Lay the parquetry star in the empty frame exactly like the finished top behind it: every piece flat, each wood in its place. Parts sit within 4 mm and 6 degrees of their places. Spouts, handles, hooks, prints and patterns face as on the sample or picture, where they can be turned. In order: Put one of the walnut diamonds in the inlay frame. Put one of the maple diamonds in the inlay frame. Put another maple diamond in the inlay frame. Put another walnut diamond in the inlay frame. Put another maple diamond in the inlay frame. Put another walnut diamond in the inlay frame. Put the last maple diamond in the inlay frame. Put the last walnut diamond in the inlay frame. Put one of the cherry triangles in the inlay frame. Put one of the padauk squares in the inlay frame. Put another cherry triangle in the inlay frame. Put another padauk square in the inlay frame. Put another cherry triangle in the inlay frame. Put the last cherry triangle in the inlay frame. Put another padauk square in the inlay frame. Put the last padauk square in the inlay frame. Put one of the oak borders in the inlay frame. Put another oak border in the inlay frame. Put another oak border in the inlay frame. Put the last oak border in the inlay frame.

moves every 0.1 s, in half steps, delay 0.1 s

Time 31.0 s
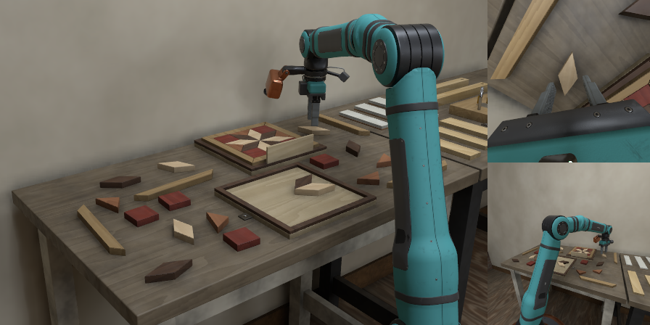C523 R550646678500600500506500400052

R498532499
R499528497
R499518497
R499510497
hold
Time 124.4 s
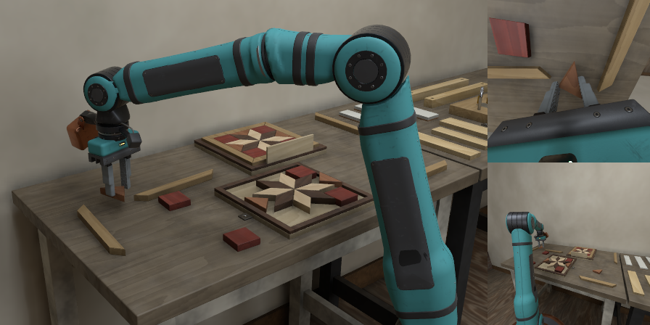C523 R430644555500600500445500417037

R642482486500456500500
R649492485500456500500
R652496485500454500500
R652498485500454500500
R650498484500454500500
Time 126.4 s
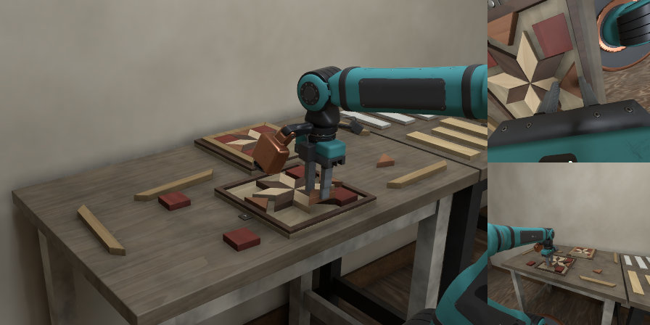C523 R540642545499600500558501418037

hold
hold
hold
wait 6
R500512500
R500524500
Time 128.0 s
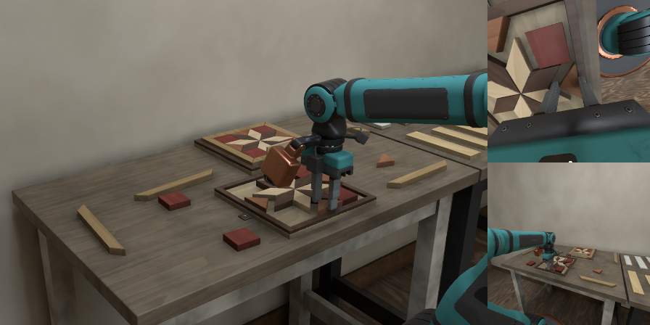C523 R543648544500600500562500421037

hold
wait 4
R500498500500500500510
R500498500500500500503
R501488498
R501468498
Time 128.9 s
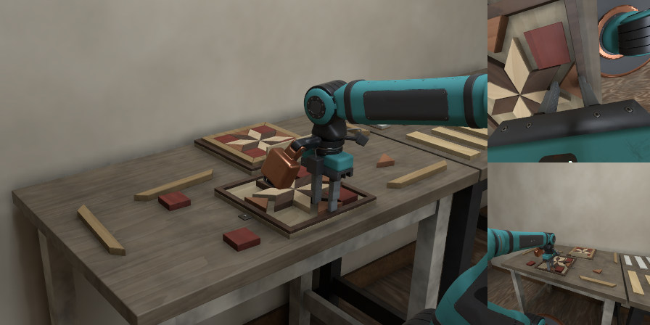C523 R543649544500600500562500421037

R514454516500498500500
R534450547500492500500
R556460580500486500500
R571476602500482500500
R579488614500480500512
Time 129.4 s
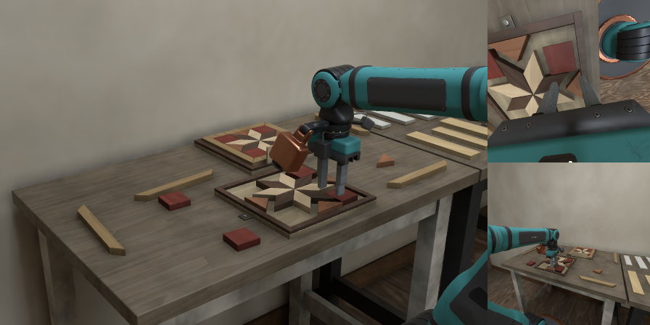C523 R548642552500600500565500424040

R587496621501480498500
R591498626503478499500
R593500630501478498500
R595500631501478498500
R595500631501478498500
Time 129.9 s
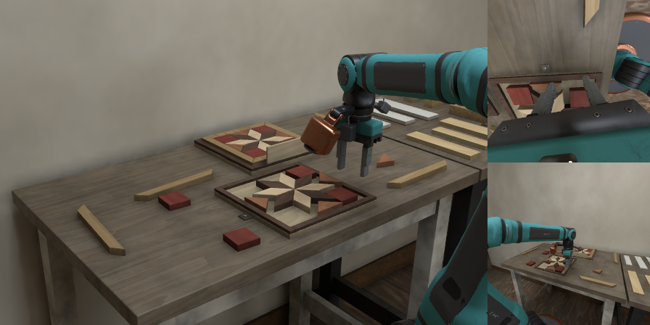C523 R564641575499600499575500434052

R595500631501478498500
R595500631502476497500
R595502631502476497500
R595506631502476497500
R589516620501478498500
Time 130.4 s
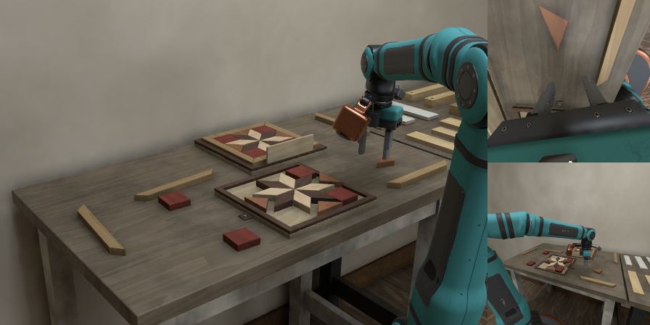C523 R581641600499600499584500446052

R573528601501480498500
R556532573503482499500
R533524542
R516512520
R506504506501498498500
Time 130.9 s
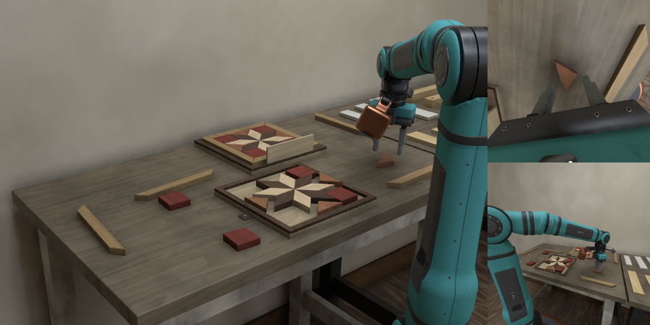C523 R593646616499600500590500457052

hold
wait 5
R499498497
hold
hold
R499510497
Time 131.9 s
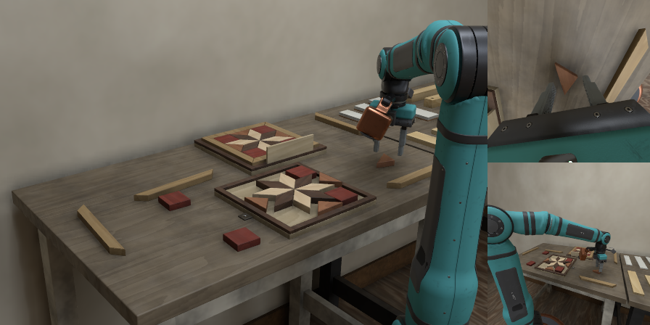C523 R594647617500600500590500457052

R499524497
R499530497
R499528497
R499520497
hold
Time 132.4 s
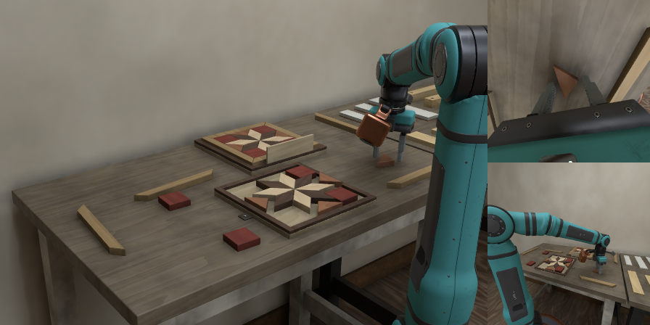C523 R593651617500600500590500457052

hold
R501500498
R501498498500500500460
R501498498500500500460
R499498497500500500460
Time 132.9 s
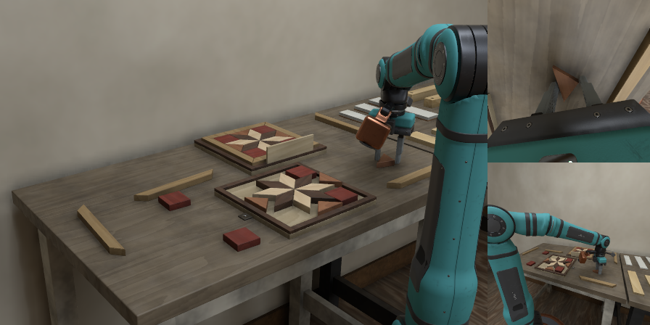C523 R594652617500600500590500457043

R499498497500500500490
R499498497500500500490
R499498497500500500490
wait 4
R501478498
R496458495
R471438486500506500500
R438432470500512500500
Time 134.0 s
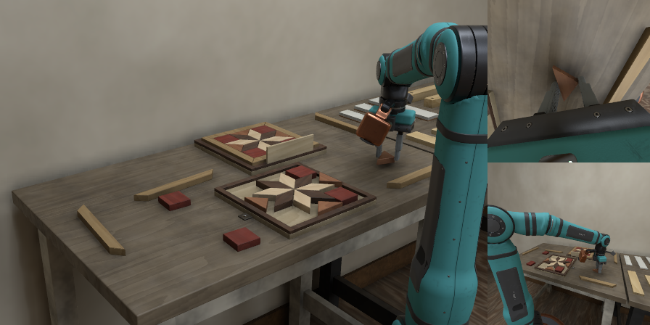C523 R593649617500600500590500457037

R402446457500516500500
R378464446502520501500
R363484439502522501500
R358494436501522503500
R356496435499522502500
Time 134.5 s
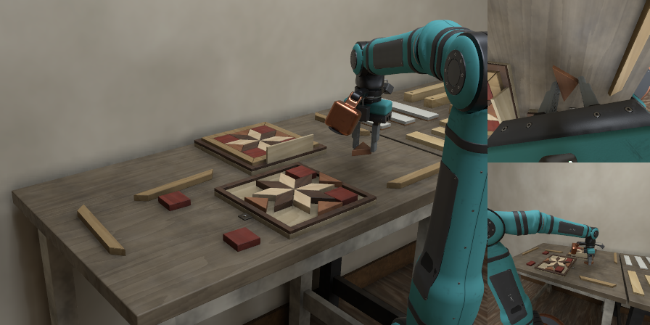C523 R573641609501600500585499447037

R355498434499522502500
R355500434499522502500
R355500434501522503500
R355498434501522503500
R354498436501522503500
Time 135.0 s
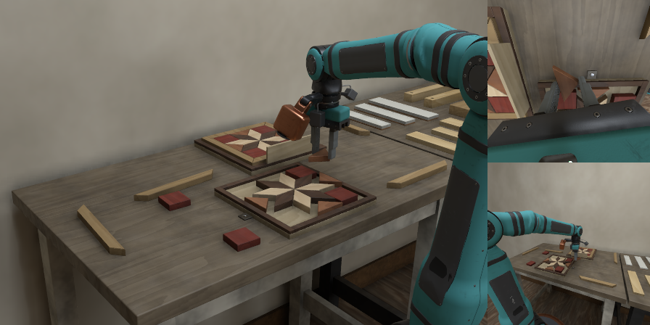C523 R549641598501600500577499436037

R354500436499522502500
R358504436499522502500
R375510442499522502500
R400514453499520502500
R434512470
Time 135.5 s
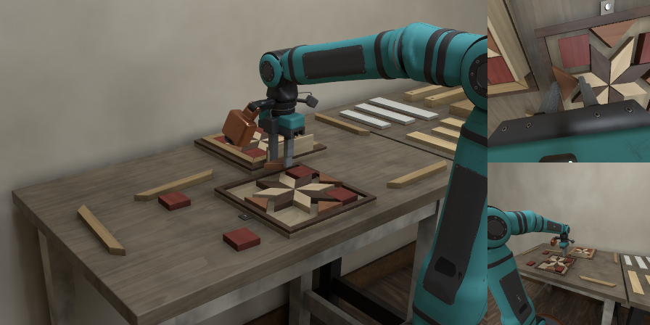C523 R519642585501600500565500424037

hold
hold
hold
R499500497
hold
hold
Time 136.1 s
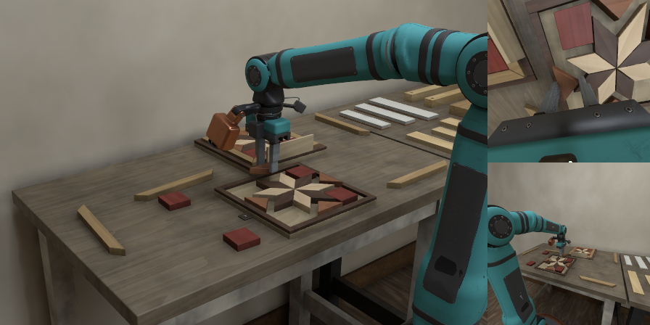C523 R513643582500600500562500421037

hold
R503498499
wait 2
R503512499
R503524499
R502530501
R502528501502500501507
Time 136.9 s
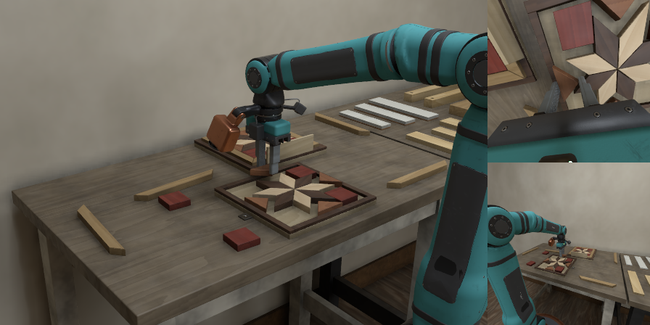C523 R513645582500600500562500421037

R502520501
R500514500
hold
hold
hold
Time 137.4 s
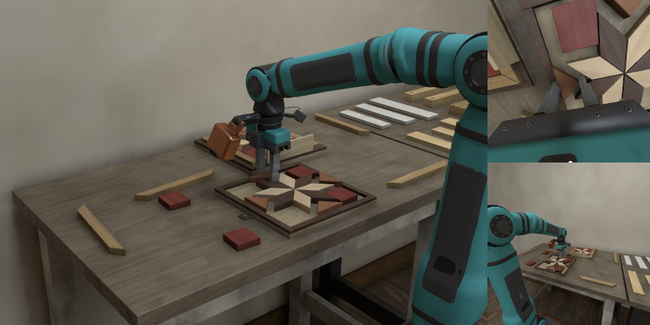C523 R513649583500600500562500421037

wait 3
R501500498500500500510
R501500498500500500503
R501488498
R503468499
R484452492500502500500
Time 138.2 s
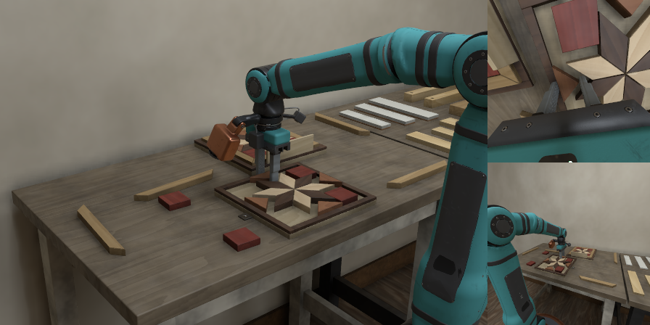C523 R513649583500600500562500421040

R453448477
R419458460
R393474449500502500500
R378486442499504502528
R372494440499504502500
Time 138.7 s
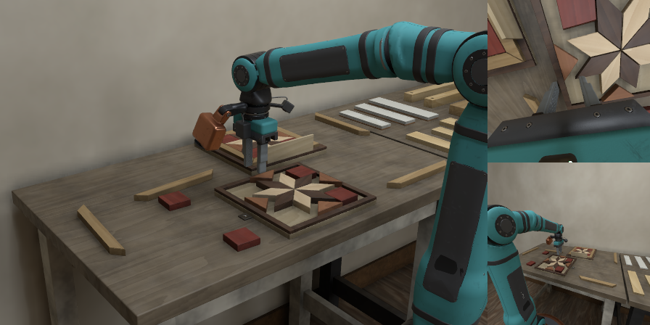C523 R503642578501600501561500421040

R369496438499504502500
R369498438499504502500
R368502435499504502500
R370508437499504502500
R383518442
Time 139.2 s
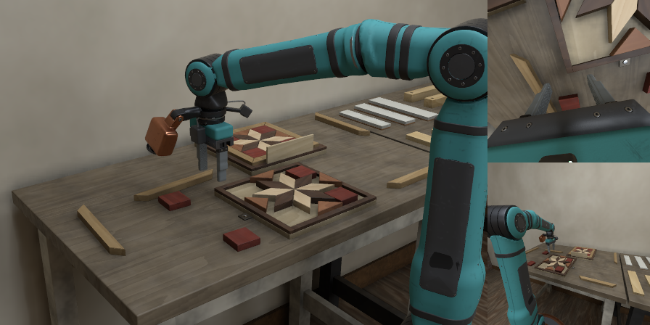C523 R478641567500600500559500419068

R404528453499504502500
R433530467
hold
R485510490
hold
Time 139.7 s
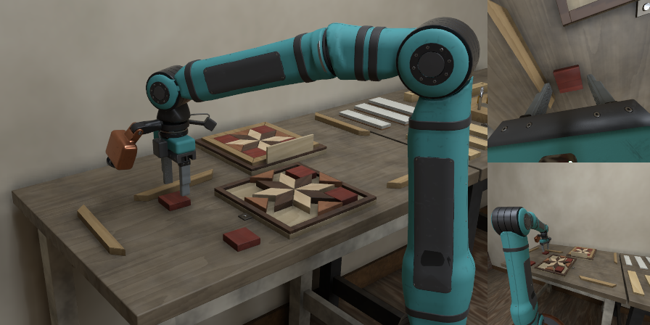C523 R460646558501600500557500418068

hold
hold
hold
R502512501
R502526501
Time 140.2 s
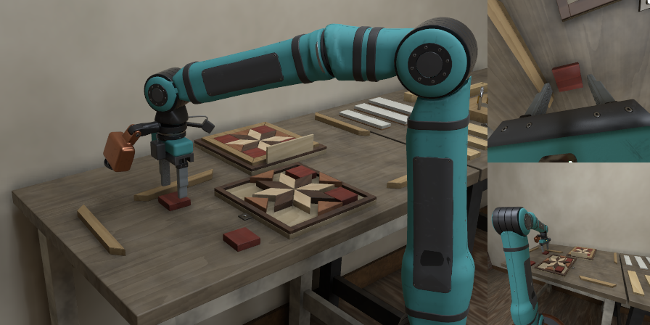C523 R459647558500600500557500418068

R502532501
R503528499
R503520499
hold
hold
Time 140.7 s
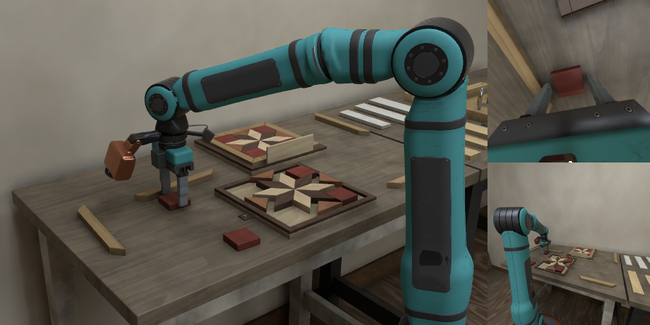C523 R459652558500600500557500418068

hold
R501498498500500500460
R501498498500500500460
R501498498500500500460
R503498499502500501490
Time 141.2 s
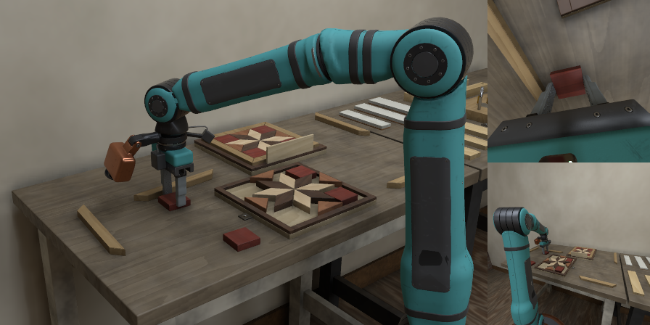C523 R459652558500600500557500418053

R503498499502500501490
R503498499500500500490
R502498501500500500500
hold
hold
R503498499
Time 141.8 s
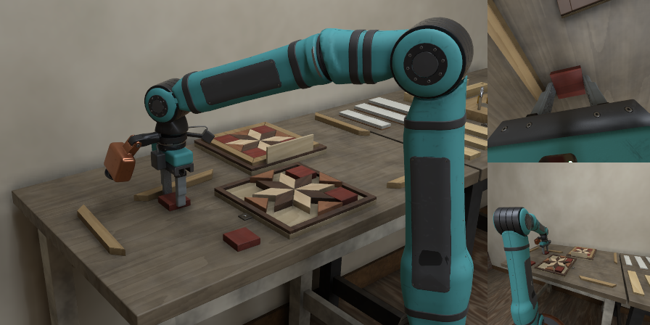C523 R459652558500600500557500418053

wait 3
R503478499
R506460499500502500500
R515444495500512500500
R530440490500526500500
R548450483500538500500
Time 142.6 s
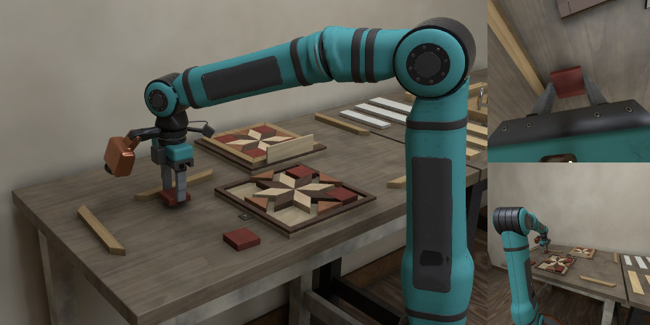C523 R459649558500600500556500417053

R563460479500546500500
R575474474500550500500
R581484473500552500500
R584492472500552500500
R584496472500552500500
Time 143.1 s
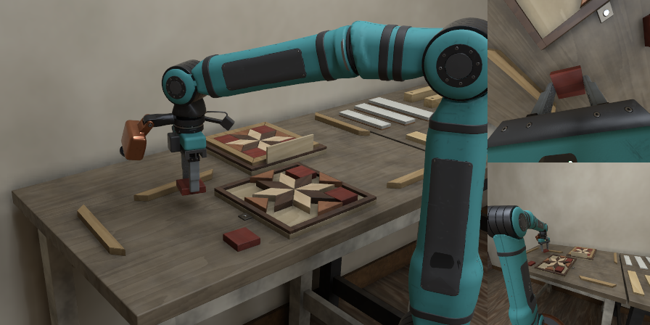C523 R471641554500600500529500404053

R584496472500552500500
R584498472500552500500
R584498472500552500500
R582498471500552500500
R582498471501552498500
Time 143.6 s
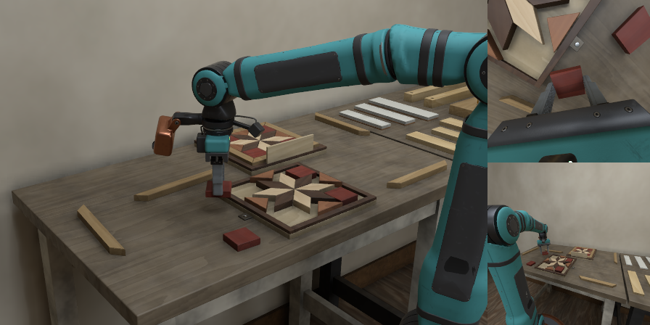C523 R487641549500600500494500400053

R582498471501552498500
R582496471501552498500
R584498472500552500500
R584498472500554500500
R584500472500554500500
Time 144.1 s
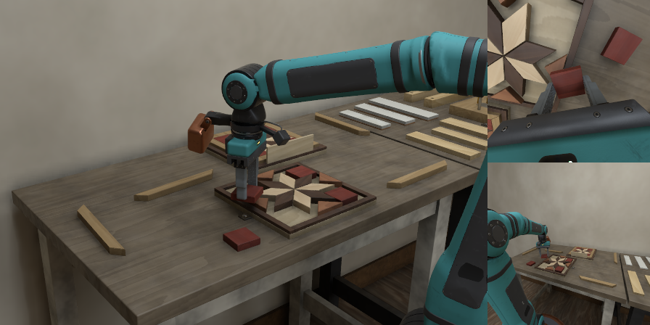C523 R502641544500600500460500408053

R582502471500552500500
R579504472500552500500
R570508476500548500500
R555510480501544498500
R535510486501530498500
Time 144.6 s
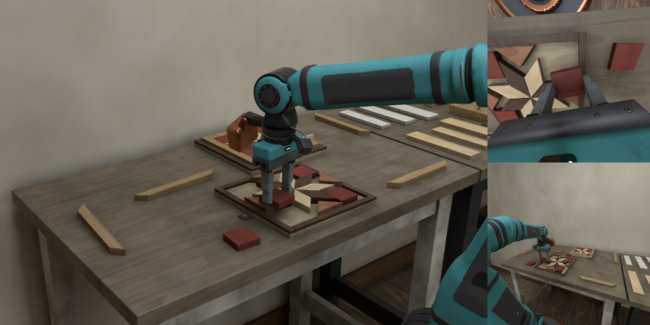C523 R518642539499600500430499428053

hold
hold
R504498498500502500500
hold
R501498498
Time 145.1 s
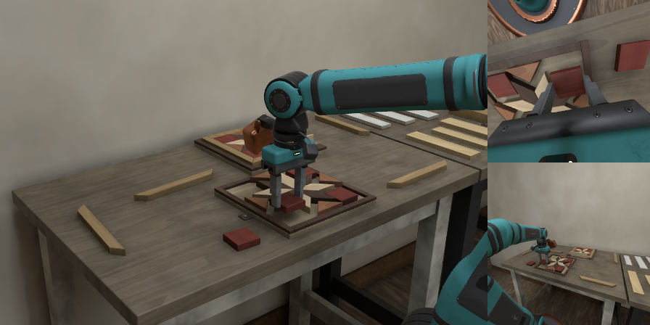C523 R522643537500600500422500438053

R500500500
R500512500
R500524500
R500530500
R500528500500500500507
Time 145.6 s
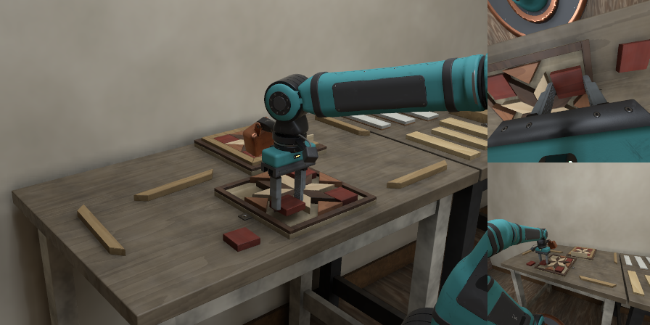C523 R522645537500600500421500438053

R499520502
R500514500
R500508500
hold
hold
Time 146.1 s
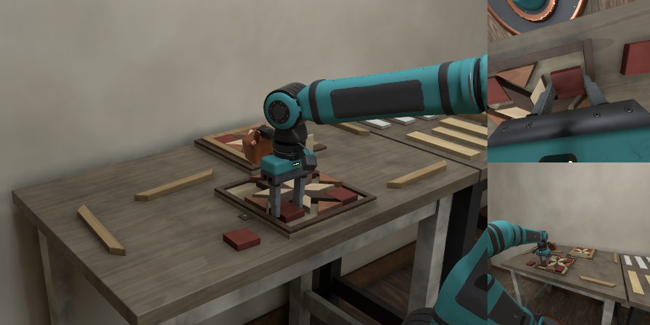C523 R522649538500600500421500438054

hold
R501498498500500500510
R501498498500500500503
R501496498
R501478498
R498460496
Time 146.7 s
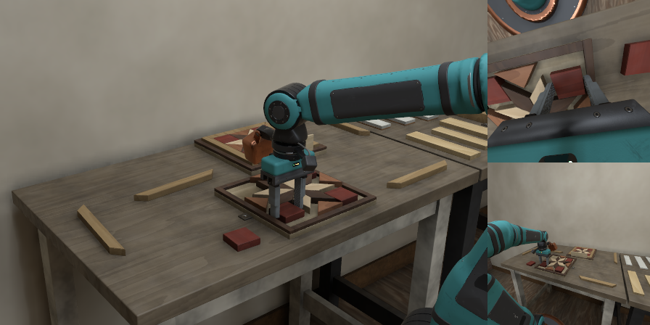C523 R522649538500600500421500438057

R477450476500502500500
R454454452500504500500
R429468429500506500500
R414482415500508500511
R407498408500508500500
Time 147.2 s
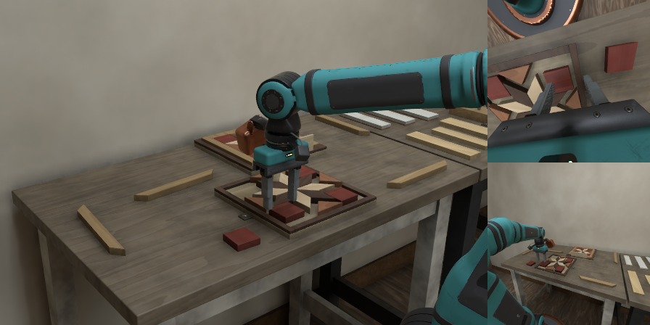C523 R517642532500600500420500439057

R407510408499508502500
R420524421499508502500
R440532438
R464526460
R482516479
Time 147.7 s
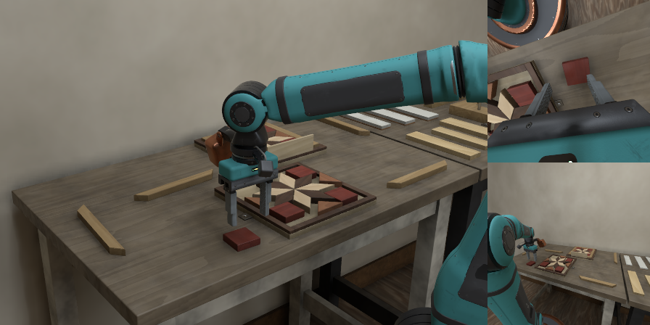C523 R500644517500600501417501444068

R494506491499502502500
hold
hold
R501498498
R501500498
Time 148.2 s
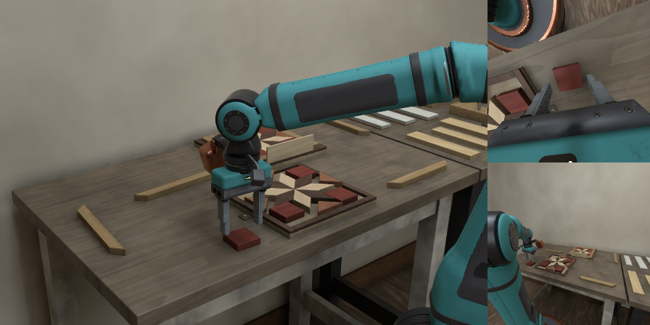C523 R498646514500600500417500445068

R501512498
R501526498
R501532498
R503530499
R503520499
R500512500
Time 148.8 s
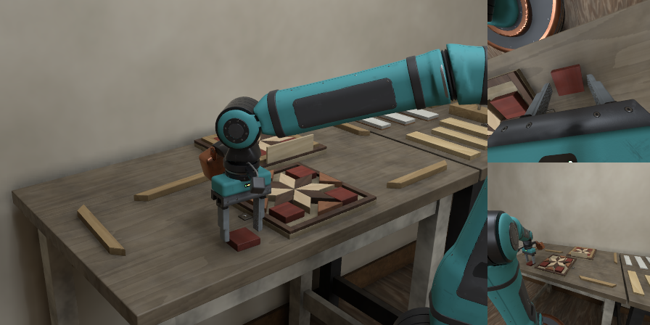C523 R498651514500600500417500445068

hold
hold
hold
R503498499500500500460
R503498499500500500460
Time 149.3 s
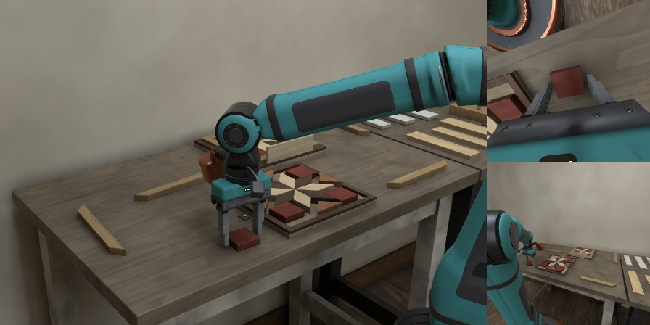C523 R498652514500600500417500445068

R503498499500500500460
R501498498500500500490
R501498498500500500490
R501498498500500500490
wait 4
R501478498
R502460501500502500500
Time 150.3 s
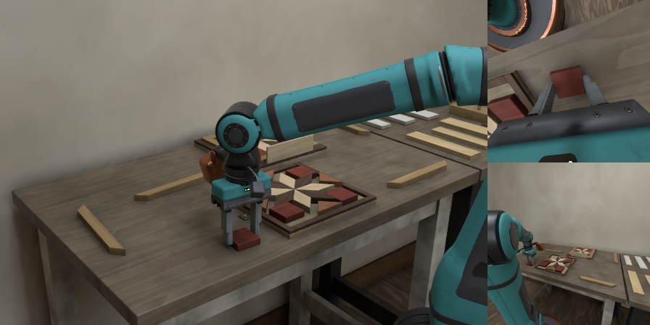C523 R498652514500600500417500445053

R502446508500512500500
R503446521500524500500
R505454536500538500500
R506462551500546500500
R506474561500550500500
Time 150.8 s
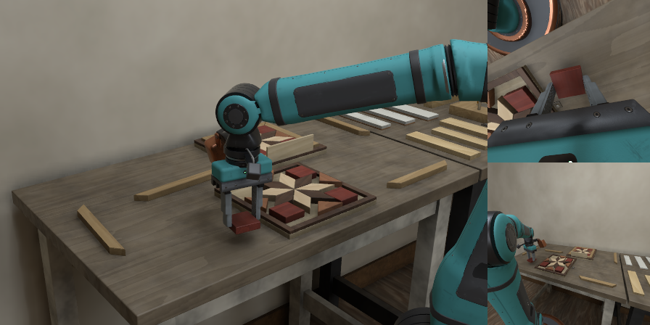C523 R498644518500600500410500456053

R507484568501552498500
R506490570501552498500
R507494571503552499500
R507496571503552499500
R507498571502552501500
